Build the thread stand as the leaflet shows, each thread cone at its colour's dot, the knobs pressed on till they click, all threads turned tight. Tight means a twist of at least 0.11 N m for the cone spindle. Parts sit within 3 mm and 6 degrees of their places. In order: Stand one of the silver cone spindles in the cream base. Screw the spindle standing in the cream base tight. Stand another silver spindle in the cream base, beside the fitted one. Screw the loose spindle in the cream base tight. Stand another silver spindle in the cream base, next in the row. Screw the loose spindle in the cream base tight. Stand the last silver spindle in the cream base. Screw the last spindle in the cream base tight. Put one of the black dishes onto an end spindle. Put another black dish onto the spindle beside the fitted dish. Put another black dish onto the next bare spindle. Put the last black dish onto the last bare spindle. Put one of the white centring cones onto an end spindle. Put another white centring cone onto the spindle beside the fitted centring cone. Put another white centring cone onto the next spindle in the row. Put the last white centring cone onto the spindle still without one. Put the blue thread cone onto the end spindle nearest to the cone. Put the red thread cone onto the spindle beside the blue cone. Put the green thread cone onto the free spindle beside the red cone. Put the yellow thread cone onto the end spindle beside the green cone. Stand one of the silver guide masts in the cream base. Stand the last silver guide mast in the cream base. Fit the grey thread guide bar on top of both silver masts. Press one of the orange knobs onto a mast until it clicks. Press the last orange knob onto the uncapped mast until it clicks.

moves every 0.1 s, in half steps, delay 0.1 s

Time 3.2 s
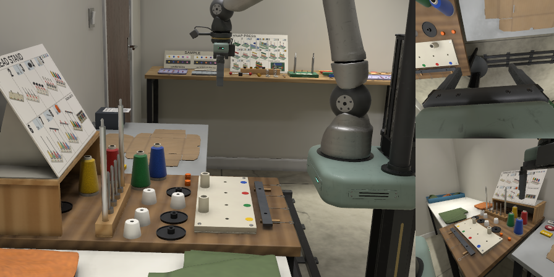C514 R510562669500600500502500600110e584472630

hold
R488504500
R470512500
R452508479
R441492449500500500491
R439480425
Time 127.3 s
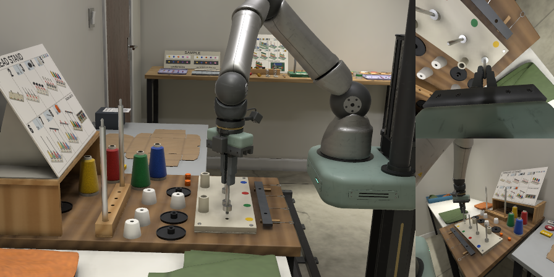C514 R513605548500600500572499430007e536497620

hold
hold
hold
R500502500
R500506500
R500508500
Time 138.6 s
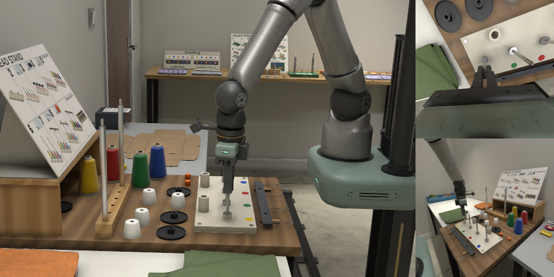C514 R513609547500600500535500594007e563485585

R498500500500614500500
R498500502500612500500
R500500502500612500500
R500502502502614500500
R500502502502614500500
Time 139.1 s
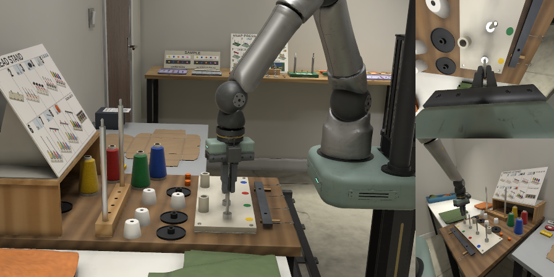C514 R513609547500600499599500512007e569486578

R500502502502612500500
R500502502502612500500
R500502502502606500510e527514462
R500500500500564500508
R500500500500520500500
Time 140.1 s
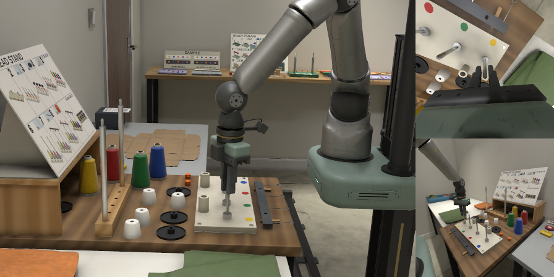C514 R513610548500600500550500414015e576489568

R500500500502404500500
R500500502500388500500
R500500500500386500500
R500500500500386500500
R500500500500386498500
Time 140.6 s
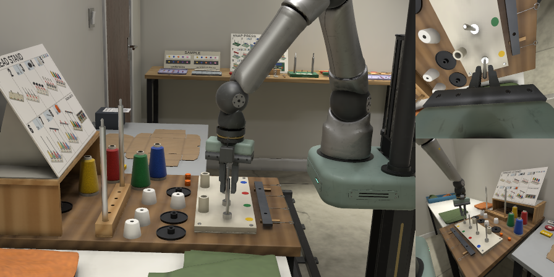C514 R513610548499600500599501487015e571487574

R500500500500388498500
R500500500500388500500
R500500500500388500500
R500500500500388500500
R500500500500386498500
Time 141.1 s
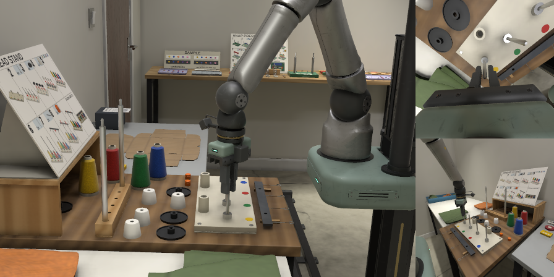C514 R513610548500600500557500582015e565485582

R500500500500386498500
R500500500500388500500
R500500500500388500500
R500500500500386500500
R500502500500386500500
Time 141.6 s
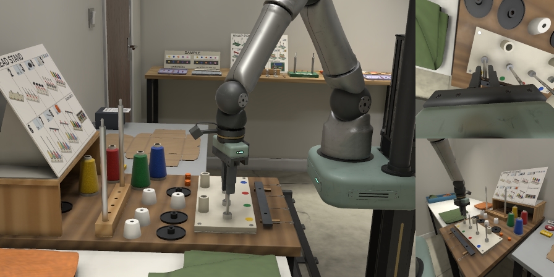C514 R513610548500600500453500588015e560485589

R500500500500388500500
R500500500500388498500
R500500500500388500500
R500500500500388500500
R500500500500386500500
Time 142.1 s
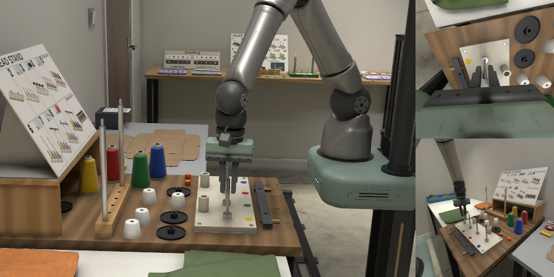C514 R513610548500600500400500499015e553486597

R500500500500386500500
R500500500500388500500
R500500500500388500500
R500500500500386500500
R500500500500386500500
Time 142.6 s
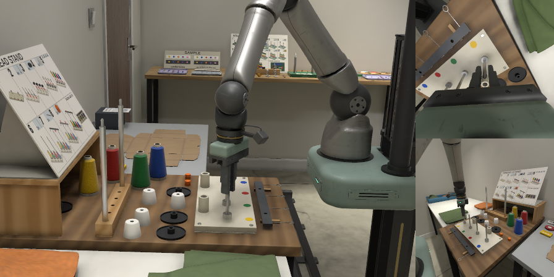C514 R513610548500600500445500416015e547489605

R500502500500388500500
R500502500500388500500
R500500500500388500500
R500500500500396500485
R500500500500434500500
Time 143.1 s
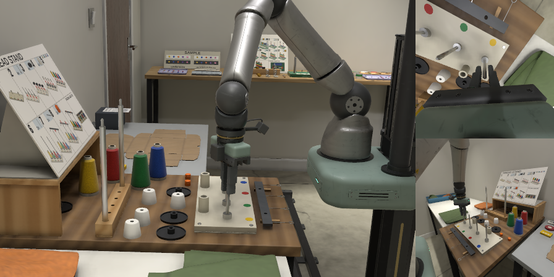C514 R513610547500600500558500418015e539495614

hold
hold
hold
hold
R500500502500548500500
R500500502500596500500
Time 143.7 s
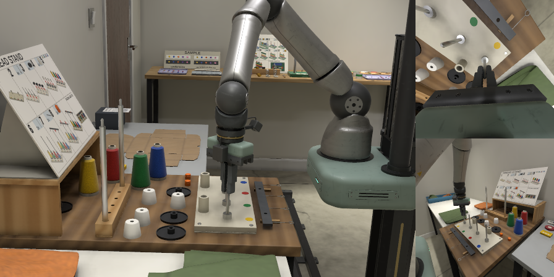C514 R513610547500600500568500427007e537497616

R500500500500612500500
R500500500500614500500
R500500500500614500500
R500500500500614500500
R500500500500614500500
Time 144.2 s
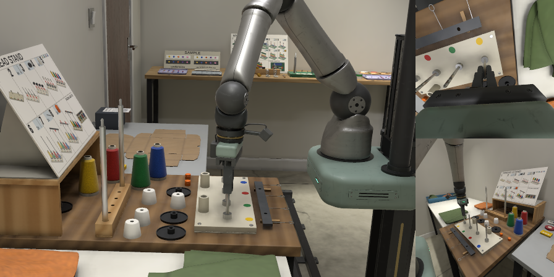C514 R513610548500600500468500405007e544491608

R500500500500614500500
R500500500500612500500
R500500500500612500500
R500500500500614500500
R500500500500614500500
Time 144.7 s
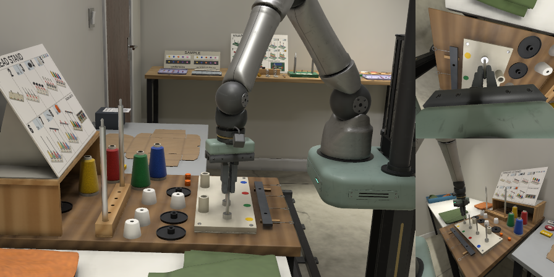C514 R513610548500600500401500485007e551487599

R500500500500612500500
R500500500500612500500
R500500500500614500500
R498500500500614500500
R498500500500612500500
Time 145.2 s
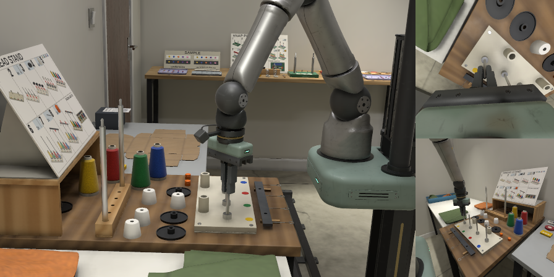C514 R513610548500600500442500581007e557486592

R498500500500612500500
R498500500500614500500
R498500500500614500500
R498500500500612500500
R498500500500612500500
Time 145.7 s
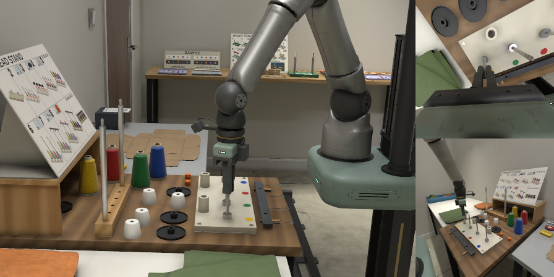C514 R513610547500600500545500589007e563485585

R498500500500614500500
R498500500502614500500
R500500502502612500500
R500500502500612500500
R500500502502612500500
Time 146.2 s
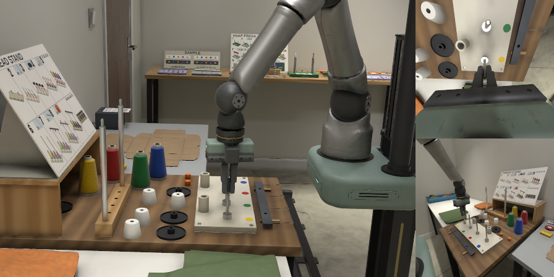C514 R513610547500600499600500501007e569486577

R500500502502612500500
R500500502502614500500
R500500502502606500510e531516456
R500500500502564500508
R500500500500520500500
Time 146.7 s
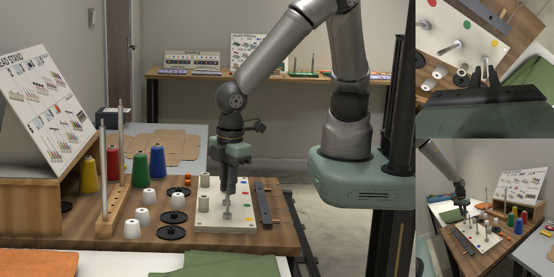C514 R513610548500600500553500415017e576489568

R500502502
hold
hold
hold
R500500500502452500500
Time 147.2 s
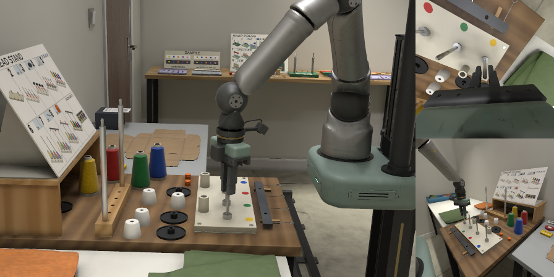C514 R513610548500600500550500414015e576489567

R500500500502404500500
R498500500500388500500
R500500500500386500500
R500500500500386498500
R500498500500388498500
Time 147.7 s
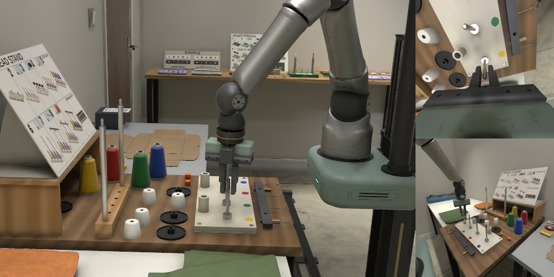C514 R513610548500600500599500487015e572487573

R500500500500388500500
R500500500498386500500
R500500500500386500500
R500500500500388500500
R500500500500388500500
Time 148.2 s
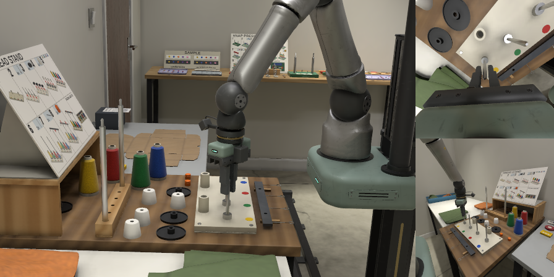C514 R513610548500600500557500582015e566486581

R500500500500388500500
R500500500500386498500
R500500500500386498500
R500500500500388500500
R502500500500388500500
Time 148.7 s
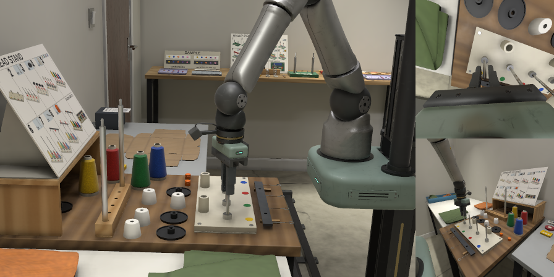C514 R513610548500600500453500588015e560485589

R500500500500388500500
R498500500500386500500
R500500500500386500500
R500500500500388500500
R500500500500388500500
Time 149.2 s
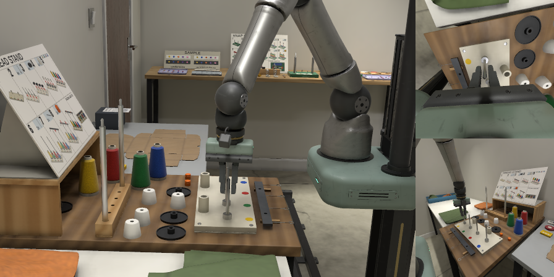C514 R513610548500600500400500499015e554486596

R500500500500386500500
R500500500500386500500
R500500500500388500500
R500502500500388500500
R500500500500388500500
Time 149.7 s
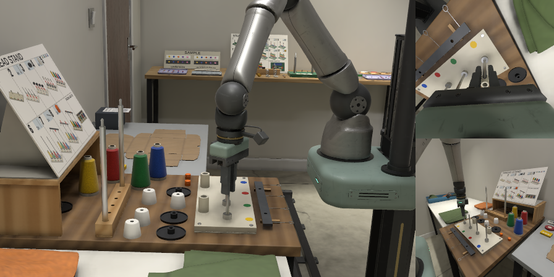C514 R513610548500600500455500411015e547489604

R500500500500388500500e478514528
R500500502500386500500
R500502500500386498500
R500500500500396498485
R500500500500436500500
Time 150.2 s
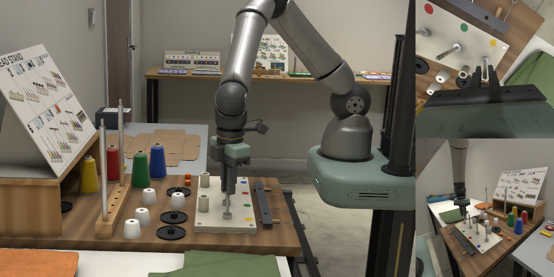C514 R513610548500600500558500419015e540494612

hold
hold
R500500500500500500500
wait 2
R500500500500548500500
R500500500500598500500
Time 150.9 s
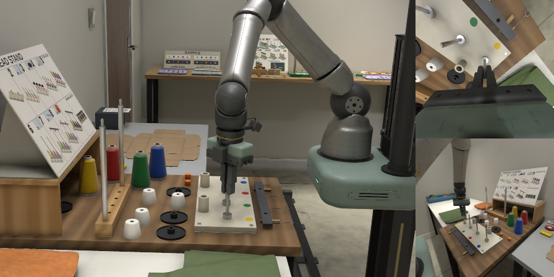C514 R513610547500600500568500427007e537496615

R500500500500612502500
R500500500500612502500
R500500500500614500500
R500500500500614500500
R500500500500612500500
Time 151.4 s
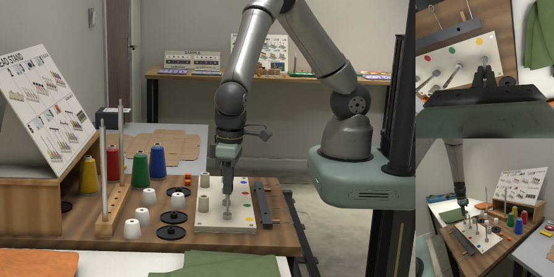C514 R513610548500600500468500405007e545490607

R500500500502612500500
R500500500502614500500
R500500500500614500500
R500500500500612500500
R500500500502612500500
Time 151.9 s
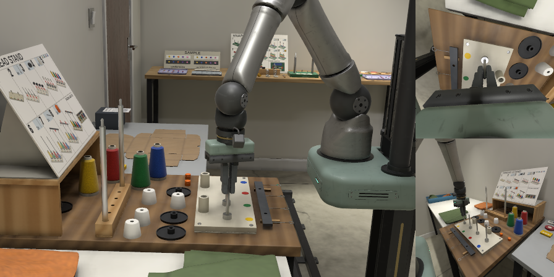C514 R513610548500600500401500485007e552487598

R500500500502614500500
R500500500500614500500
R500500500500614500500
R500500500500612500500
R498500500500612500500
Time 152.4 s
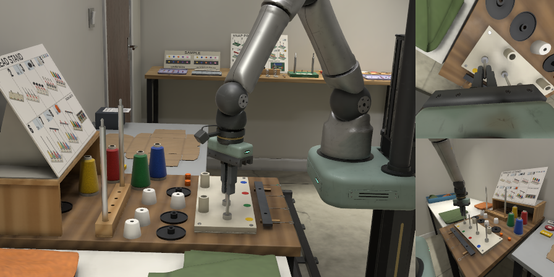C514 R513610548500600500442500581007e558486591

R498500500500614500500
R498500500500614500500
R498500500500612500500
R498500500500612500500
R498500500500614500500
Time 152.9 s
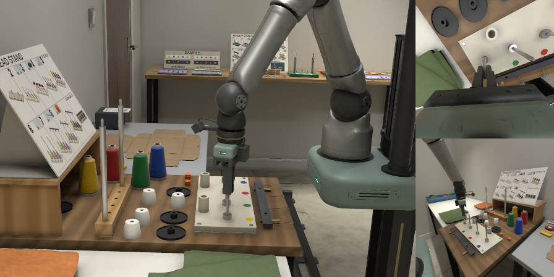C514 R513610547500600500545500589007e564485583

R500500500500614500500
R500500500500612500500
R500500500500612500500
R500500502500612500500
R500500502500614500500
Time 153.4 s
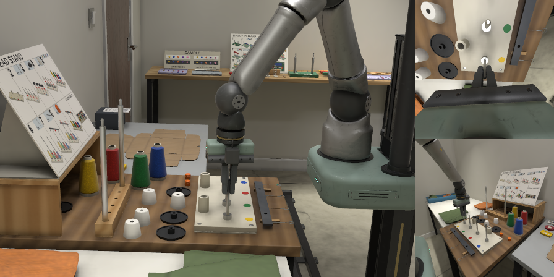C514 R513610547500600500600500501007e570487576

R500500500500614500500
R500500500500612500500
R500500500500606500510
R500500500500566500508
R500500500500522500500
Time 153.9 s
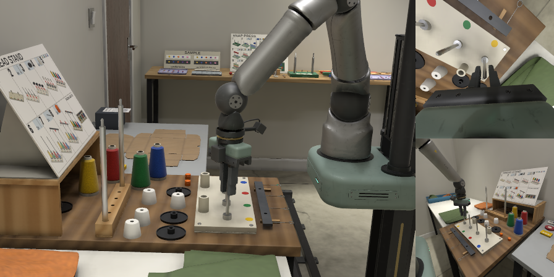C514 R513610547500600500553500415017e575489568

R500502502
hold
hold
hold
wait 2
R500504500498482504504
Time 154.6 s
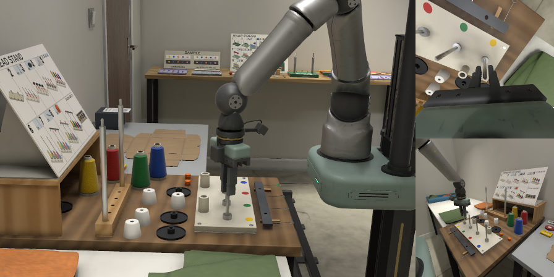C514 R513610548500600500550500413015e576489567

R500510500496460508512
R500514500490442510500
R500516500486428512505
R500516502484420512500
R500514500482416508500
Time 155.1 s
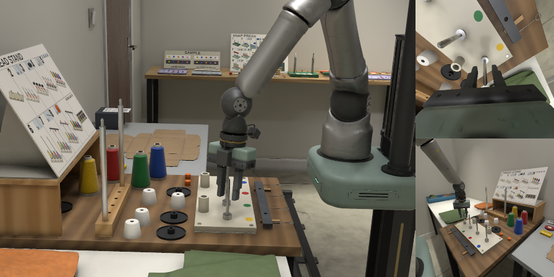C514 R513614548494599490586500448032e572487574

R498514500482416504500
R500514500482416502500
R500514498482414500500
R500512500482412496500
R500514500486410494500
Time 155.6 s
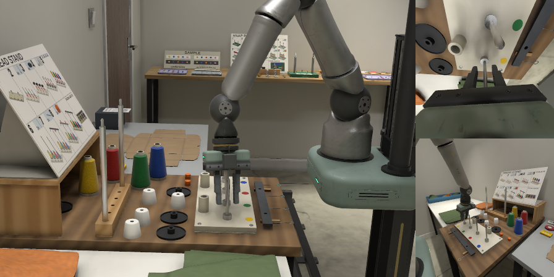C514 R513618547508596473596500527032e556487589

R500514500490410494500
R500516500494410496500
R500518500498410498500
R500518500500416500500
R500518500500428500500
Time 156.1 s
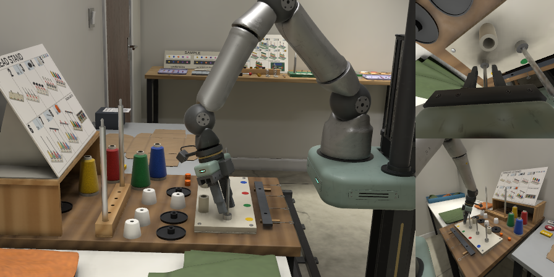C514 R513622547533593485541500591032e542497591

R500518500500454500500
R500518500500478500500
hold
R500502500500500500482
hold
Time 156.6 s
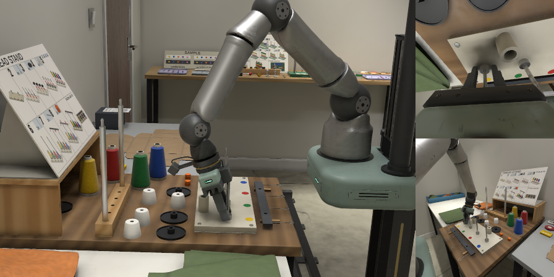C514 R513626548536593496512500599032e538503587

hold
hold
R500502500500500500492
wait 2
R500502500500516500500
R500502500500534500500
R500502500500540500500
R500500500500540500500
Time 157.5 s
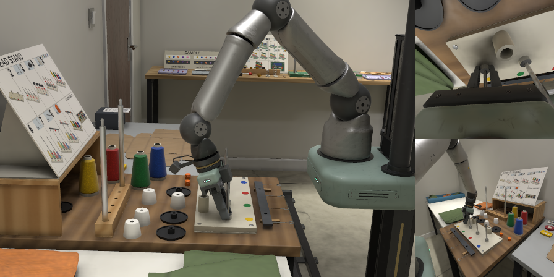C514 R513626548535593491524500597021e538502588

R500500500502540500500
R500500500502538500500
R500500500500530500500
R500500500500522500500
R500500500500516500500
